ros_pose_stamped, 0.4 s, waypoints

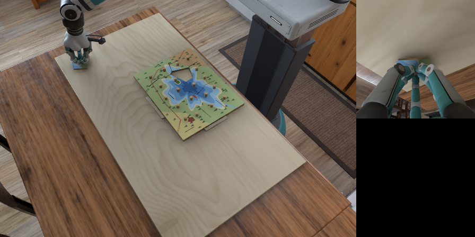R 780 -316 38, 15 -7 -99, 99 2 15, 8, tips 0 -11 147, 11 -3 148, 7 10 147, -8 10 147, -12 -4 147. Base. Camera 893 624 907, -28 -45 -85, -83 55 -1
pose: {position: {x: 0.7796, y: -0.3164, z: 0.0384}, orientation: {x: 0.701, y: 0.709, z: 0.030, w: 0.080}}
gripper: {position: 0.0081}
thumb: {thumb_x: 0.0000, thumb_y: -0.0110, thumb_z: 0.1467}
index: {index_x: 0.0106, index_y: -0.0034, index_z: 0.1476}
middle: {middle_x: 0.0070, middle_y: 0.0098, middle_z: 0.1469}
ring: {ring_x: -0.0077, ring_y: 0.0104, ring_z: 0.1473}
little: {little_x: -0.0117, little_y: -0.0036, little_z: 0.1468}
base: {forward: 0.0000, left: 0.0000, turn_left: 0.000}

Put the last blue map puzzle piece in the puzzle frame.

pose: {position: {x: 0.7782, y: -0.3155, z: 0.0524}, orientation: {x: 0.697, y: 0.711, z: 0.031, w: 0.084}}
gripper: {position: 0.0000}
thumb: {thumb_x: 0.0000, thumb_y: -0.0026, thumb_z: 0.1424}
index: {index_x: 0.0003, index_y: -0.0005, index_z: 0.1410}
middle: {middle_x: 0.0007, middle_y: 0.0015, middle_z: 0.1412}
ring: {ring_x: -0.0011, ring_y: 0.0010, ring_z: 0.1407}
little: {little_x: -0.0024, little_y: -0.0006, little_z: 0.1416}
